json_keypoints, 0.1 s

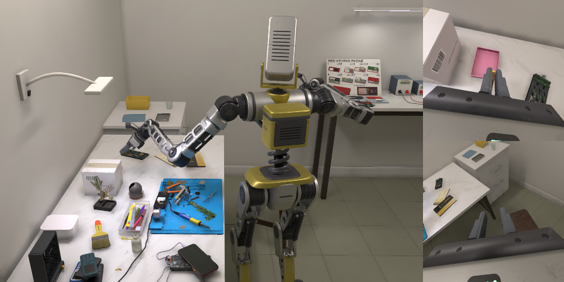R 490 -230 297, 61 55 -57, 67 -74 0, 30. L 391 672 117, 22 71 -67, 96 -30 1, 8. Base. Camera -1533 639 991, 89 -20 -40, -22 -98 0
{"right": {"points": [417.6, -295.8, 365.6, 473.6, -211.1, 296.8, 507.3, -248.1, 297.0]}, "left": {"points": [363.7, 586.7, 197.0, 404.0, 667.8, 117.1, 377.5, 676.1, 117.0]}, "base": [0.0, 0.0, 0.000]}

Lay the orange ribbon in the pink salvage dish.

{"right": {"points": [417.3, -295.9, 365.8, 473.3, -211.2, 297.1, 507.0, -248.1, 297.2]}, "left": {"points": [366.5, 603.8, 186.4, 400.5, 687.3, 106.1, 374.5, 693.6, 106.1]}, "base": [-0.1, 0.0, 0.000]}
